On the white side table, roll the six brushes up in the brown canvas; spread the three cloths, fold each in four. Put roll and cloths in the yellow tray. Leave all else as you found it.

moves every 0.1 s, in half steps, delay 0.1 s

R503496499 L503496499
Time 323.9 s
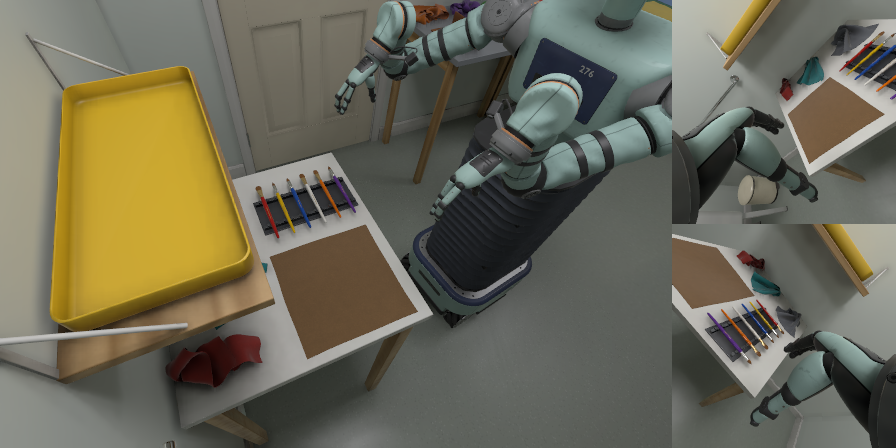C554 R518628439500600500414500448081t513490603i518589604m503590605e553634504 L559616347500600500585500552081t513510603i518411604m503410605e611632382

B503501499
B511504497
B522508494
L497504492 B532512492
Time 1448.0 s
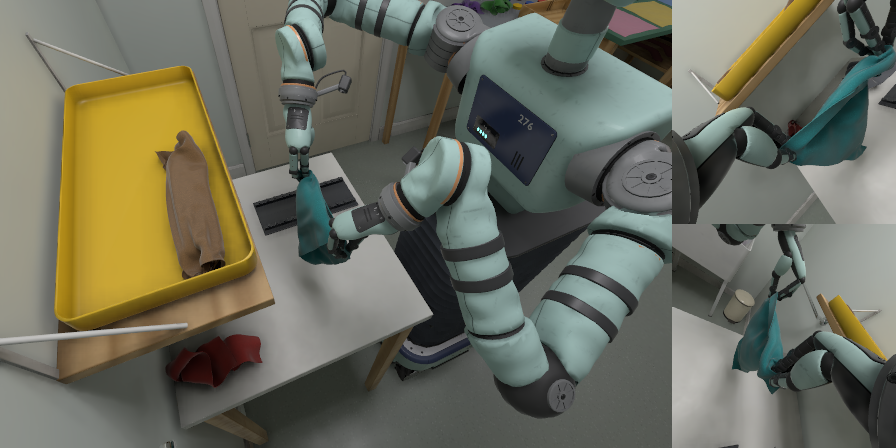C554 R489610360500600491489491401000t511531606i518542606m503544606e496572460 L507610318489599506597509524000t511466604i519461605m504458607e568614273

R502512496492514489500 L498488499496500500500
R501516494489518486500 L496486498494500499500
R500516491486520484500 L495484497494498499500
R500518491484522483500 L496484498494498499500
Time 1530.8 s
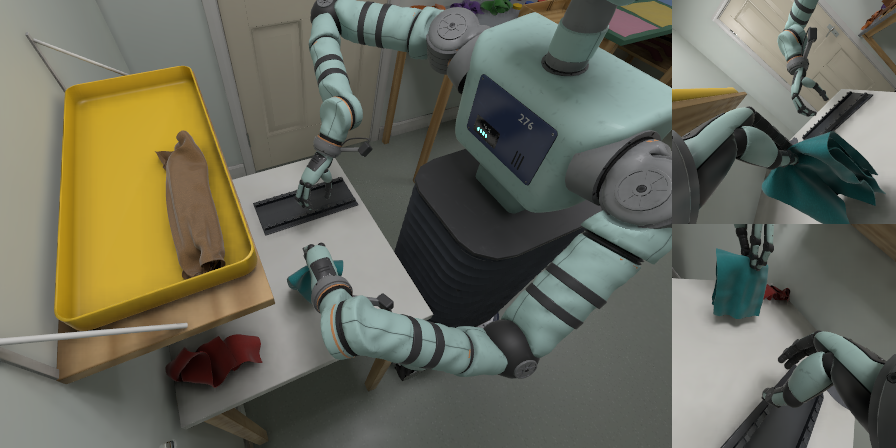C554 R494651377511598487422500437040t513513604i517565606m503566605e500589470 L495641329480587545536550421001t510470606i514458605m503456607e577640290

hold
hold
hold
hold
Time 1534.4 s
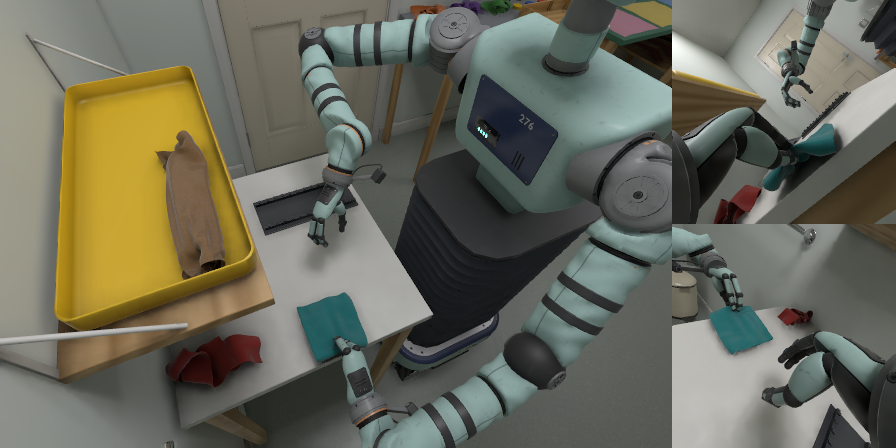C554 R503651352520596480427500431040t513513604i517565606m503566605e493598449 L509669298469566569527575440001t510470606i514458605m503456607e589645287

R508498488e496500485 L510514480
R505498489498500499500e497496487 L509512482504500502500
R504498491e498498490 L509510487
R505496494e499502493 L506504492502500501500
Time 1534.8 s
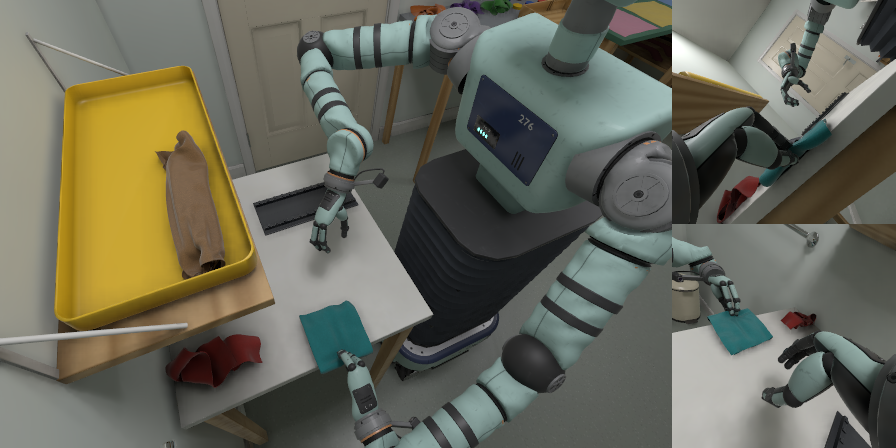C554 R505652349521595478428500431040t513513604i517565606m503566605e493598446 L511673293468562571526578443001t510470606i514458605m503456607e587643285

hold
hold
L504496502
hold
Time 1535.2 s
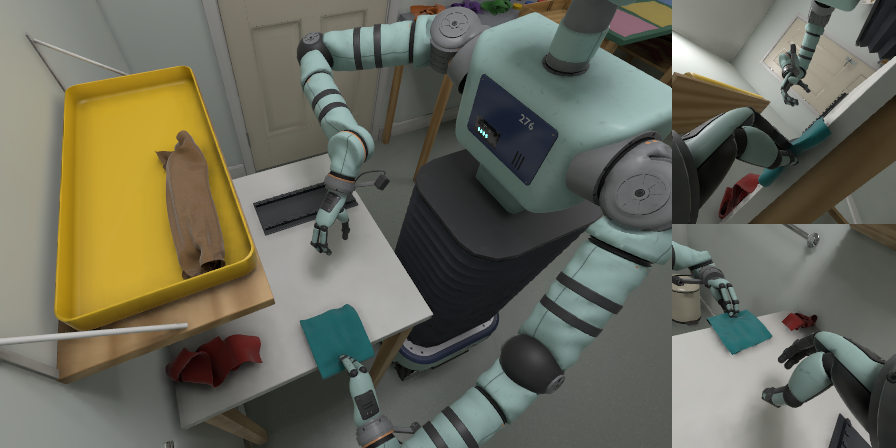C554 R505651348521595478428500431040t513513604i517565606m503566605e493599445 L512674292468562572526579444001t511470606i514458605m503456607e586642285

hold
Li502513495
Lt503486495i503506498m500502498
L501498503t502502498i502492500m500490499
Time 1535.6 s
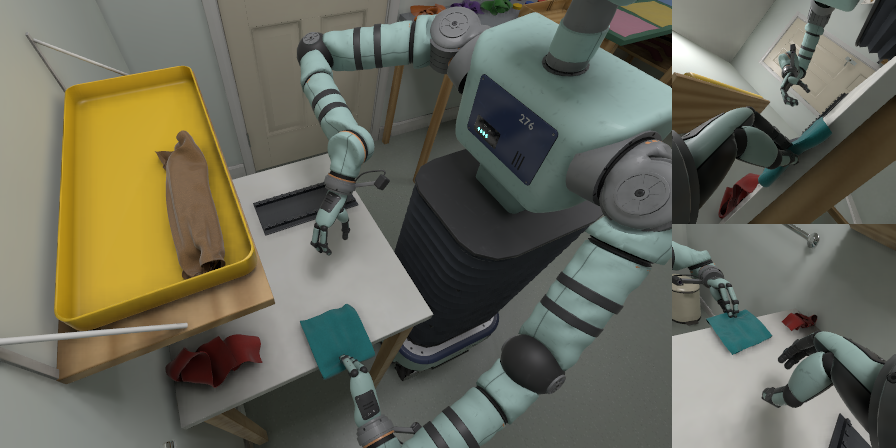C554 R505651348521595478428500431040t513513604i517565606m503566605e493599445 L512674292468562572526579444001t511470606i516458605m503456607e586642285

Lt501512499i501482501m500486499
Lt501515499i500479499m500482499
hold
L502496501t500506500i500493499m500494500
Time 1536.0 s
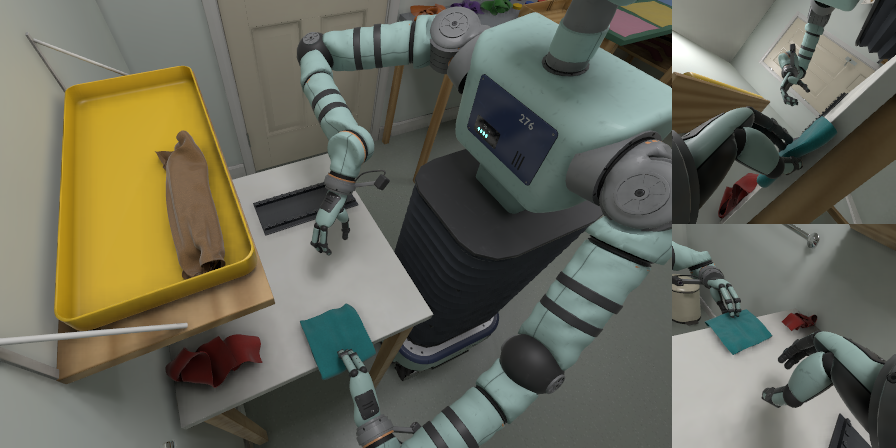C554 R505651348521595478428500431040t513513604i517565606m503566605e493599445 L512674292468562572526579444028t513481605i518441606m503441605e586642285

hold
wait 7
L501498503
hold
hold
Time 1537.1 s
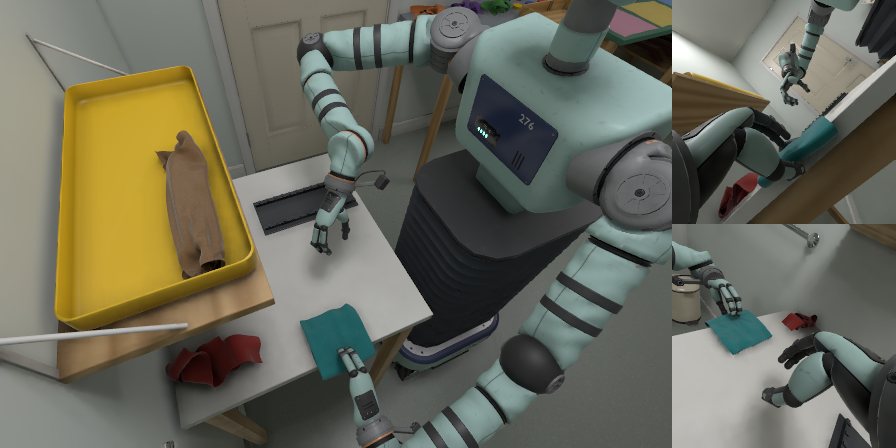C554 R505651348521595478428500431040t513513604i517565606m503566605e493599445 L512674292468562572526579444035t513485605i518437605m503438605e586642285

L504496502
hold
L502498501
hold
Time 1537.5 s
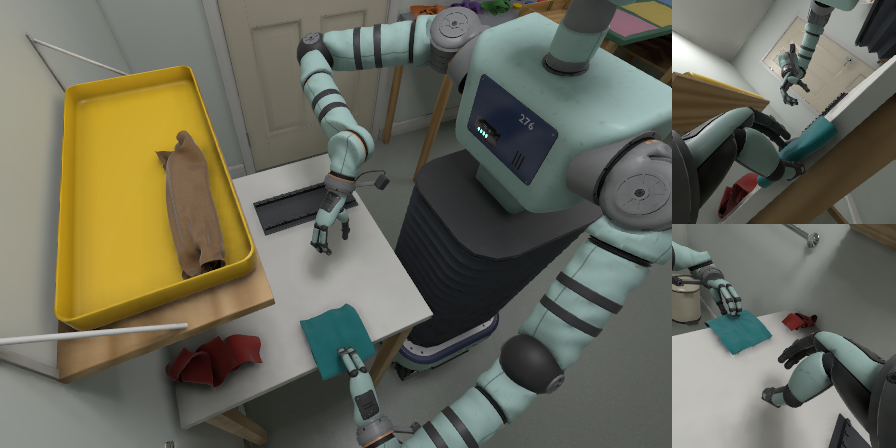C554 R505651348521595478428500431040t513513604i517565606m503566605e493599445 L512674292468562572526579444035t513485605i518437605m503438605e586642285

hold
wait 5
L502496505
L501496507
L498496508
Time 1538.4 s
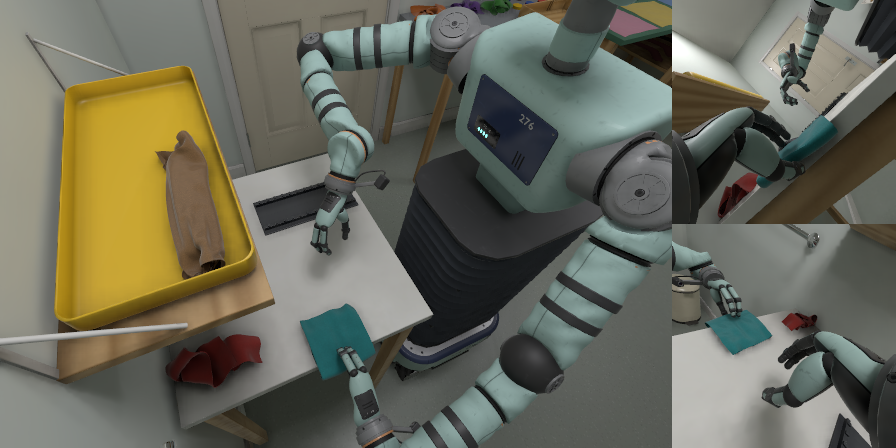C554 R505651348521595478428500431040t513513604i517565606m503566605e493599445 L512674292468562572526579444035t513485605i518437605m503438605e586642285

L498496508
hold
hold
Lt500496500i500502500m500503500
Lt500494500i500504500m500505500
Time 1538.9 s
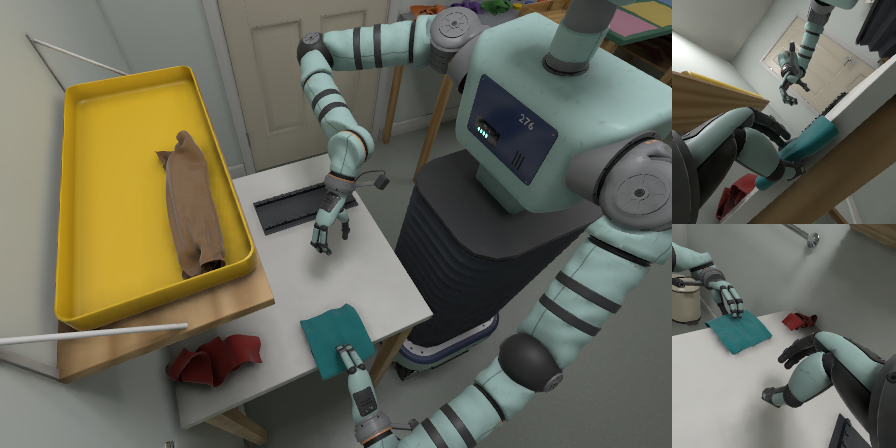C554 R505651348521595478428500431040t513513604i517565606m503566605e493599445 L511674293468562572526579444035t513484605i518437605m503438605e586642285

Lt500494500i500504500m500505500
Lt500495500i500504500m500505500
Lt500495500i500504500m500505500
Lt500495500i500504500m500505500
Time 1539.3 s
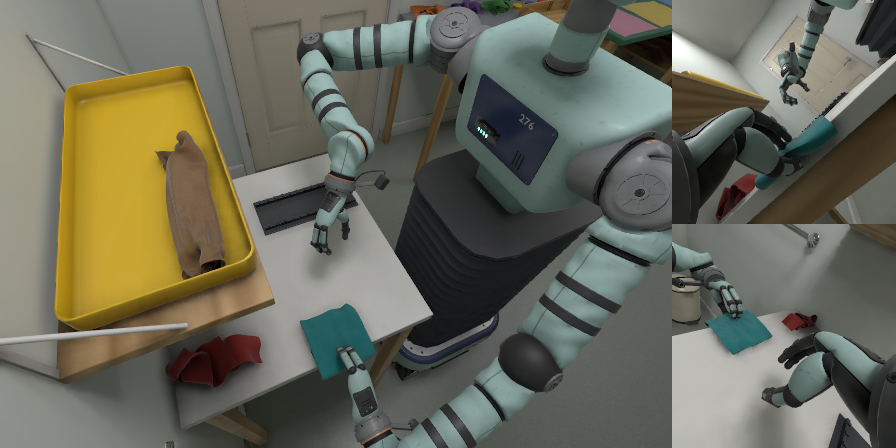C554 R505651348521595478428500431040t513513604i517565606m503566605e493599445 L511674293468562572526579444023t513478605i518442605m503444605e586642285

Lt500495500i500504500m500505500
Lt500495500i500504500m500506500
Lt500495500i500504500m500506500
Lt500495500i500504501m500506500
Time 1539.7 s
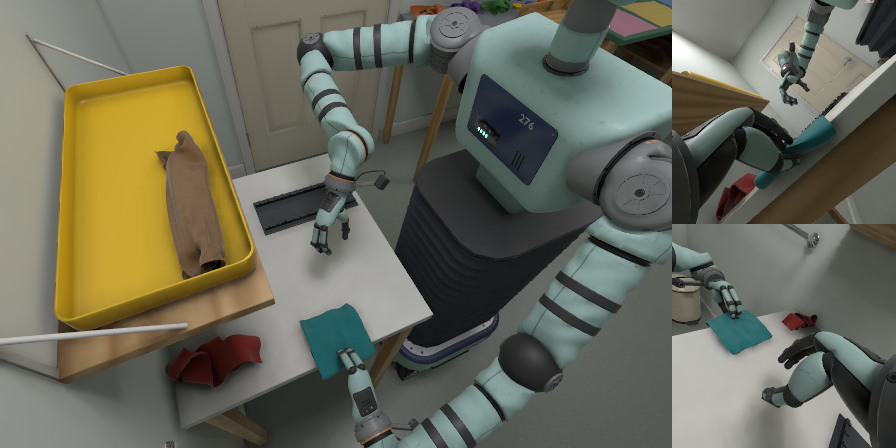C554 R505651348521595478428500431040t513513604i517565606m503566605e493599445 L511674293468562572526579444012t513472605i518446605m503450606e586642285

Lt500495499i500504500m500506499
Lt500494500i500505500m500506500
Lt500495500i500507500m500506500
Lt500495500m500506500
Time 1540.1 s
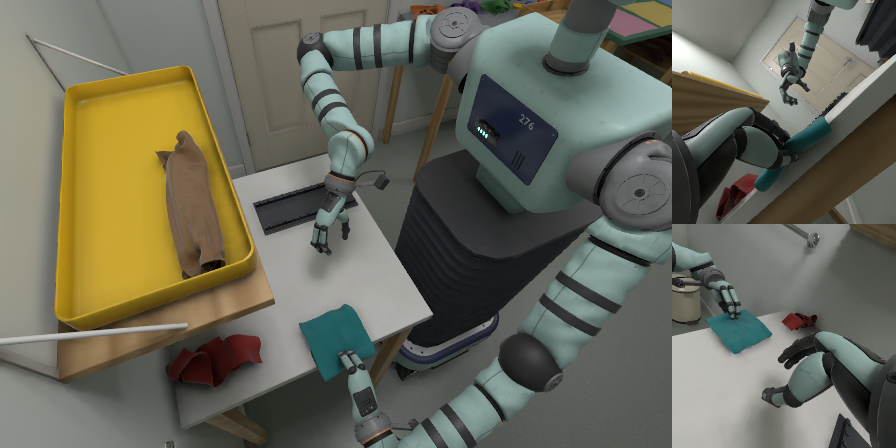C554 R505651348521595478428500431040t513513604i517565606m503566605e493599445 L511674293468562572526579444002t513468605i518451606m503456606e586642285

Lt500493499i500507499m500506499
Lt500496499i500508498
Li500508498m501504498
Lt500490497i499506498m501506497
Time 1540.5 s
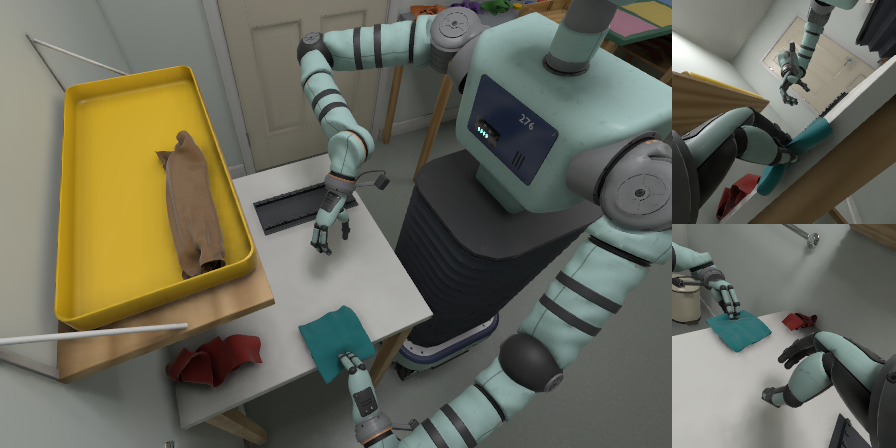C554 R505651348521595478428500431040t513513604i517565606m503566605e493599445 L511674293468562572526579444000t513470606i518455606m502458607e586642285

Lt501482495i499508497m501507496
Lt502476492i498512495m501509495
Lt502475491i498512495m501510495
Lt502475491
Li500513495
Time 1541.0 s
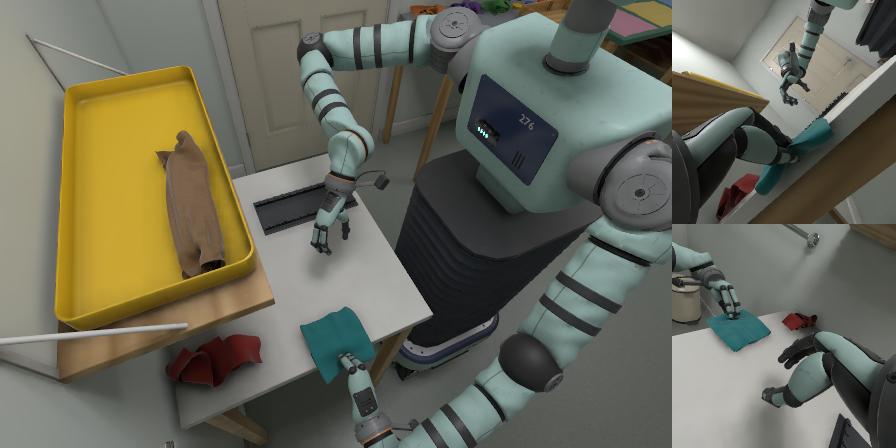C554 R505651348521595478428500431040t513513604i517565606m503566605e493599445 L511674293468562572526579444000t512470606i517456606m502458607e586642285

hold
hold
Lt502475491
hold
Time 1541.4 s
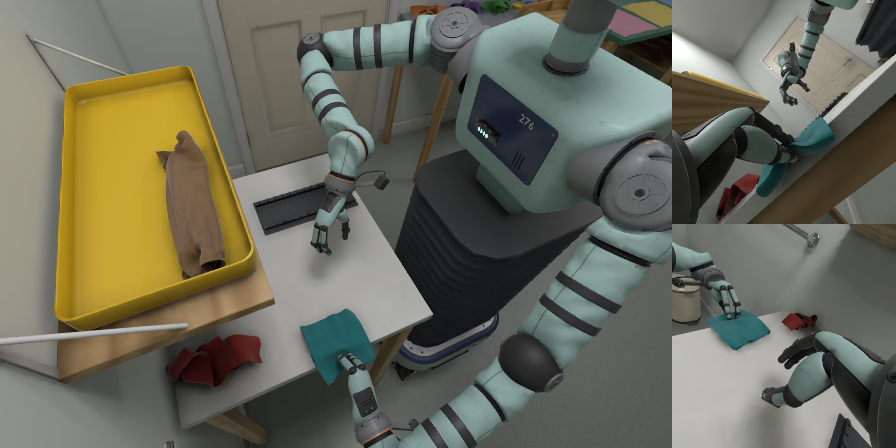C554 R505651348521595478428500431040t513513604i517565606m503566605e493599445 L511674293468562572526579444000t513469606i522459605m501458607e586642285

hold
hold
Lt503475491
hold
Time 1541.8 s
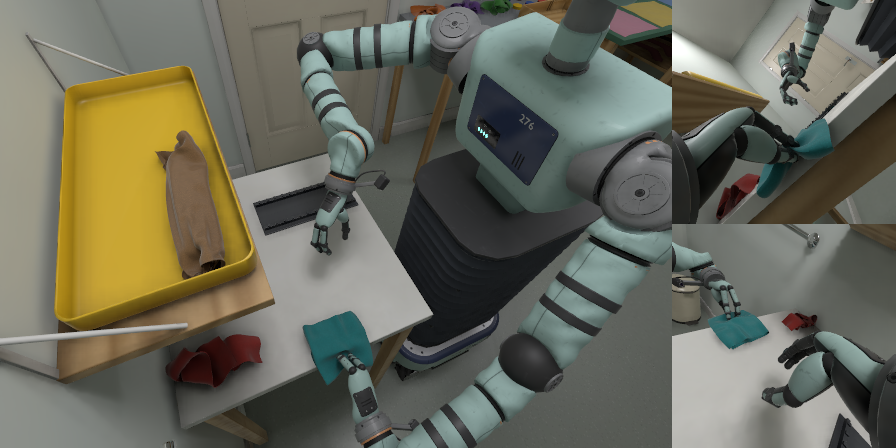C554 R505651348521595478428500431040t513513604i517565606m503566605e493599445 L511674293468562572526579444000t511468606i522460605m501459607e586642285

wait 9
L502496505
hold
hold
hold
R495496506 L500490504498500499500
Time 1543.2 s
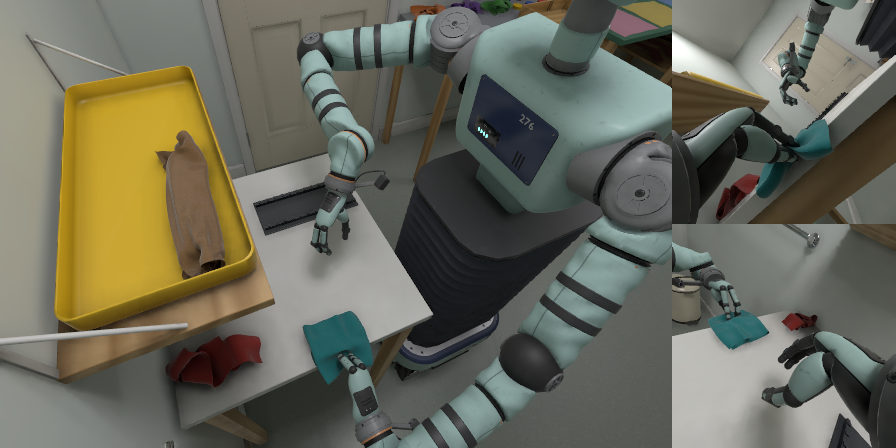C554 R505651348521595478428500431040t513513604i517565606m503566605e493599445 L511674293468562572526579444000t511468606i522460605m501459607e586643286

R487494512 L499482506495500497500
R485492517501498503500 L501474507491498496500
R482492518500498504500 L501468507489496495500
R479492521500500504500 L501464507488494496500
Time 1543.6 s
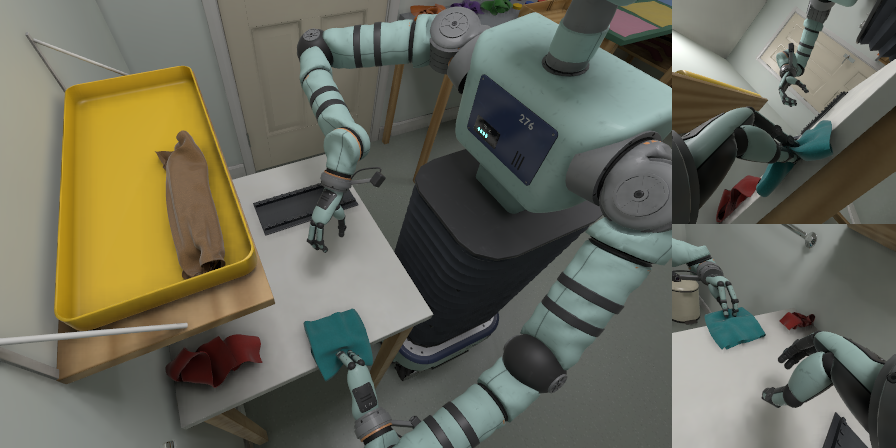C554 R502651350520595478428500430040t513513604i517565606m503566605e493597447 L511671294469565569528576441000t511468606i522460605m501459607e589644285

R475492523500502504500 L501462507488492496500
R475490523499500506500 L500460509489490495500
R474490525501500507500 L499458511490488493500
R473492527502500505500 L501454512490486493500
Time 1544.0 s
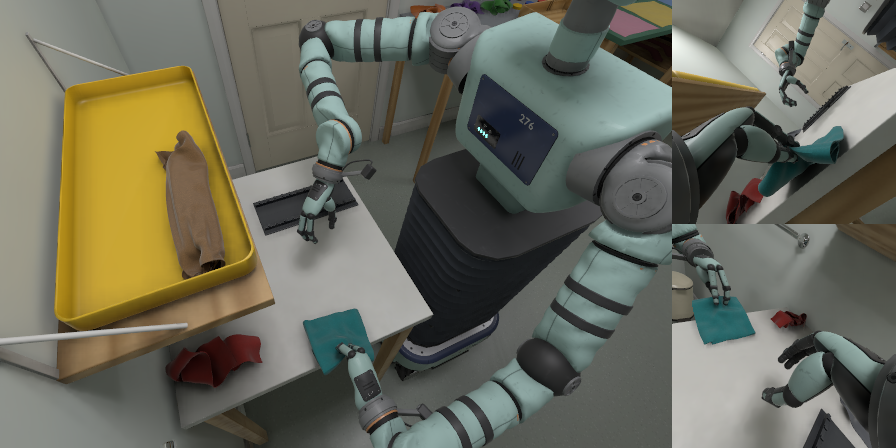C554 R497649354517596478428497430040t513513604i517565606m503566605e494595453 L511664295468573560534569436000t511468606i522460605m501459607e595646285

R471492526500500504500 L503448513488482492500e522508500
R472490524500500504500 L504446513489478490500
R475490523502500505500 L504442515489476490500
R478490522502500505500 L503440517488474492500
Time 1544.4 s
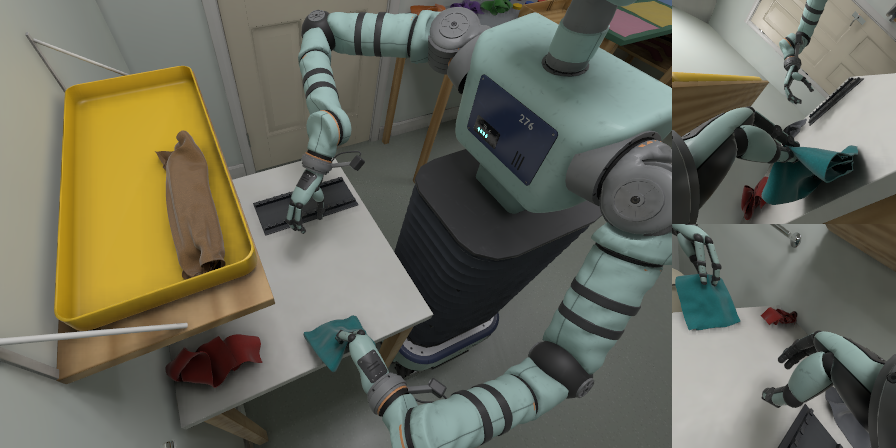C554 R490648360513597479429494430040t513513604i517565606m503566605e495592459 L511654297465580549548560436000t511468606i522460605m501459607e601648284

R479492521500500504500 L502438519490472493500
R483494516500502504500 L502436519492470494500
R487494513 L500434518492470494500e497490487
R490494511499500502500 L498434517494472495500e488486487
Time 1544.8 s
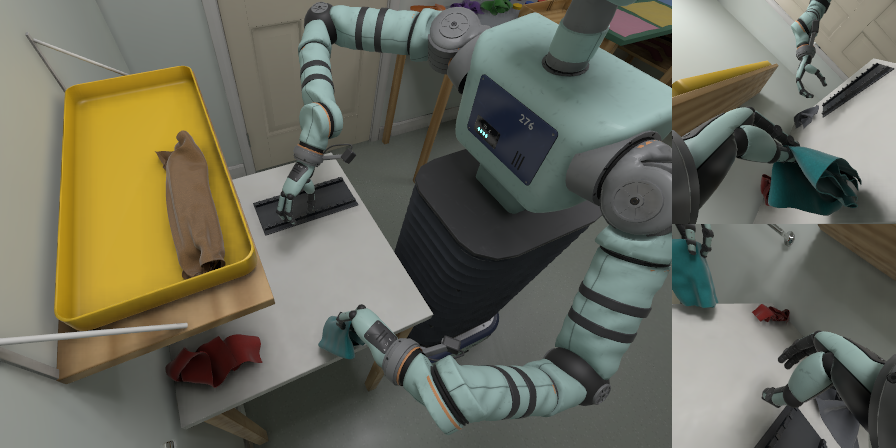C554 R485647364510597479428492431040t513513604i517565606m503566605e496590462 L511641301462586534565551444000t511468606i522460605m501459607e605646281

R495494506 L498432517497474496500e483484485
R498496504 L497430519501474498500e474482485
L495428520501474498500e466478483
L492424525500474500500e455470482
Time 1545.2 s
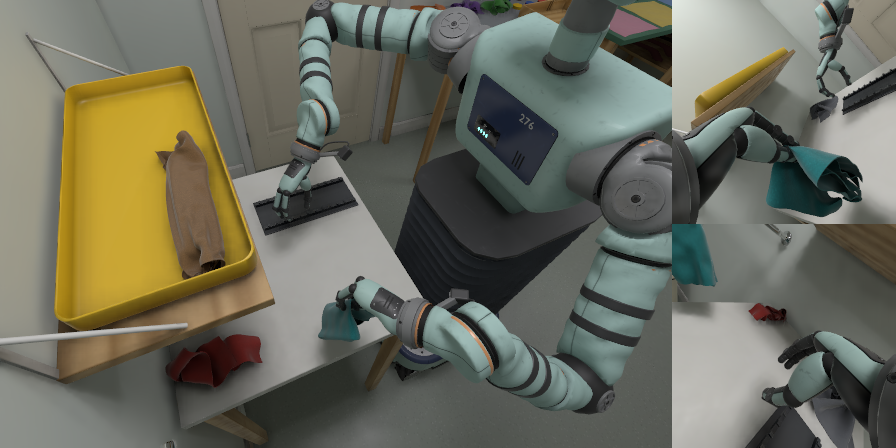C554 R483646366509597479429492431040t513513604i517565606m503566605e497589464 L510626304459588523577547457000t511468606i522460605m501459607e602643277

L490420529500474500500e446462482
L488418528502472501500e437450482
L488414530502472501500e428442484
L488414530500472500500e421432488
